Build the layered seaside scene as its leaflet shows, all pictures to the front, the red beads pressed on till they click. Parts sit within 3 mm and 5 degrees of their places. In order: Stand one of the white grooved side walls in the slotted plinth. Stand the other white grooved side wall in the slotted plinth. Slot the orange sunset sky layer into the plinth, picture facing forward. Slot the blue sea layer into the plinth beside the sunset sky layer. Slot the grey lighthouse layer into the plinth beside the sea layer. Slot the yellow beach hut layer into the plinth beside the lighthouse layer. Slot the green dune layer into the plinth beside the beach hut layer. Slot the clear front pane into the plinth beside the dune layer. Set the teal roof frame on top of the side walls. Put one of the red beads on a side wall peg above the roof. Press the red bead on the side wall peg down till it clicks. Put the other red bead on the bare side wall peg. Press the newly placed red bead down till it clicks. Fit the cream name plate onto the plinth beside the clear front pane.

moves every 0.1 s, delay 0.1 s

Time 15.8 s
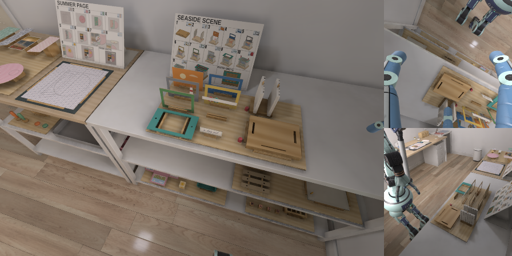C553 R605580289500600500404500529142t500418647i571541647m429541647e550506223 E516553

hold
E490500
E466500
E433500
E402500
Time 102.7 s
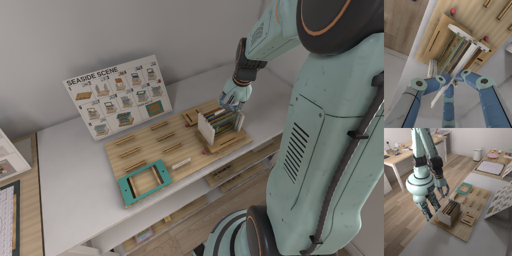C552 R539628373496598518451483586009t500496645i514510647m486510647e539511294 E470552

R502507502499500502500
R503514502498500503500
R504522503498500503500
R504528503498500502500
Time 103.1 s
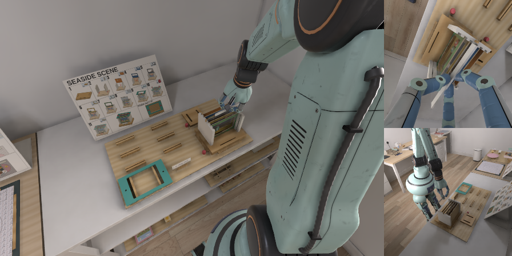C552 R539631373493598516452483586009t500496645i514510647m486510647e540513297 E470552

R502532501
R500532500
R500528499
R500523499
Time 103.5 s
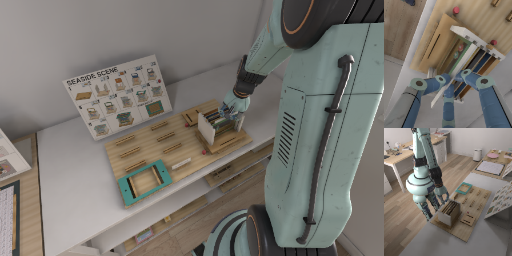C552 R540643374492599514452483586009t500496645i514510647m486510647e541518307 E470552

R500517500
R500512500
R500507500
hold
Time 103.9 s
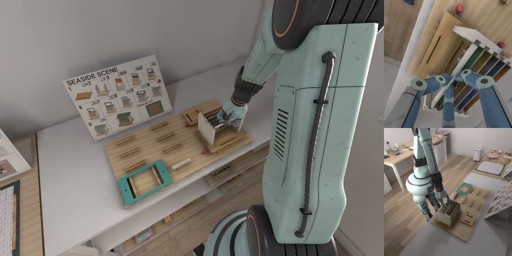C552 R541653374492599515452483586009t500496645i514510647m486510647e541521313 E470552

hold
R500500499t500509495i499498500m500498500
Rt500503498i500499500m500499500
R501500499t500499500i501500500m499500500
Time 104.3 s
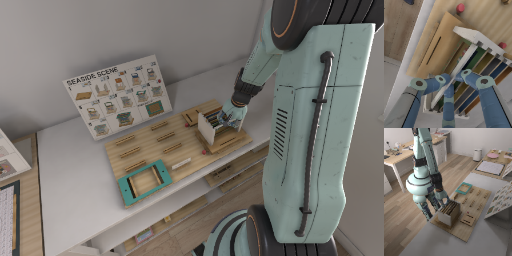C552 R541653374492599515452483586009t500496645i514510647m486510647e541521313 E470552

R501498499t500496500i503500499m497500499
R500492500t500494500i505501499m495501499
R500486501t500479500i513505499m487505499
R500483501t500482501i513505499m487505499
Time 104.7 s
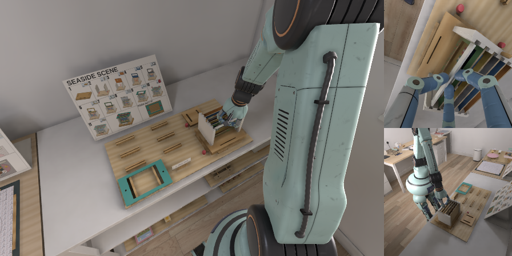C552 R541651373492599515452483586017t500491645i517512647m483512647e541521312 E470552

R500484501t500487501i506502500m494502500
R500490501i498499500m501499500
Rm504497500
Ri496498500
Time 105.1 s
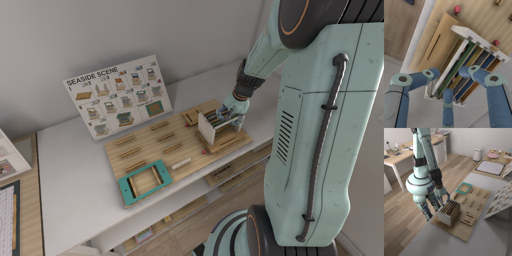C552 R541646374492599515452483586039t500475646i525515646m475515646e541518308 E470552

Rm502499500
R498499499t500493500i506503500m495503500
R492495496t500481500i516509500m484510500
R485489491t500470500i526515500m474515500
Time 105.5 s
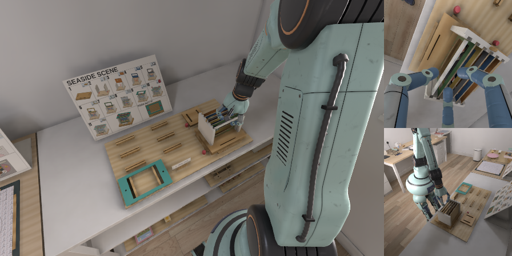C552 R540646374492599515452483586036t500474646i523513646m477513646e541518308 E470552

R473482484499504500500t500464500i532518500m468519500
R463479478498509501500t500461500i535520500m466520500
R462485476497518502500t500471499i526515499m474515499
R465494478495528503500t500485499
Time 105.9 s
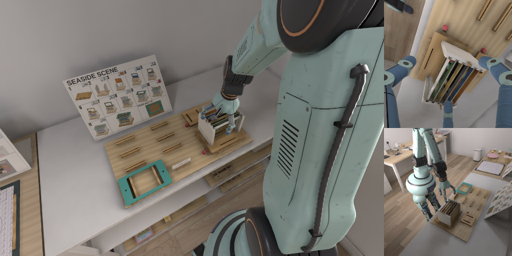C552 R529639367492599514458484589114t500434648i556532648m444532648e537514299 E470552

R467500479494535503500t500495499m494503499
R468502480494538503500t500499500
R468503479494539502500
R468503478494540502500
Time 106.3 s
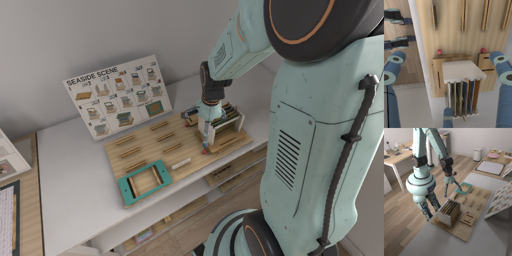C552 R513638357496599509513492599142t500418646i570541647m429541646e532512294 E470552

R466504478494540501500
R463505476495540501500
R457509473496537500500
R452514470496532500500
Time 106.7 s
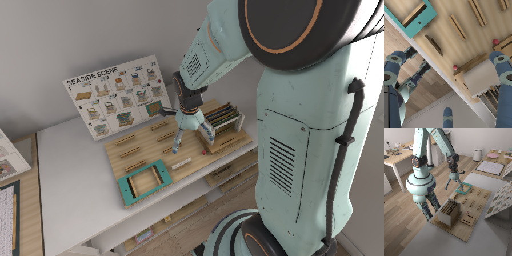C552 R499639348499600504561498579142t500418646i570541646m429541646e526513293 E470552

R449519470497524500500
R449523470498516500500
R449525470499508501500
R449527471
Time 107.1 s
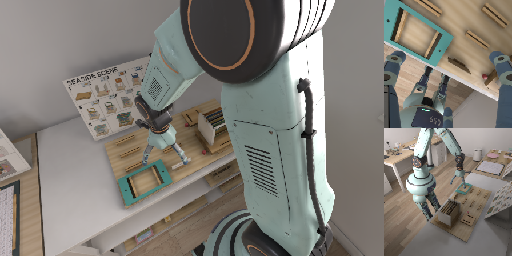C552 R475649333501600500587499550142t500418646i570541646m429541646e514517295 E470552

R450527472
R452528473
R460532478
R471534485
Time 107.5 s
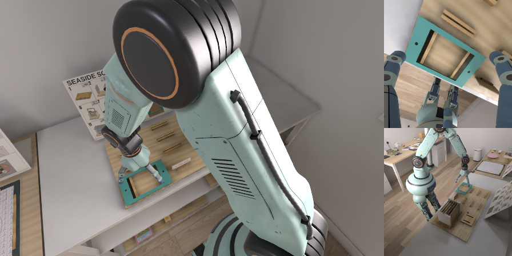C552 R454661321501600500587499549142t500418646i570541646m429541646e497525296 E470552

R485531492
R494524497
R499513500
R500504500
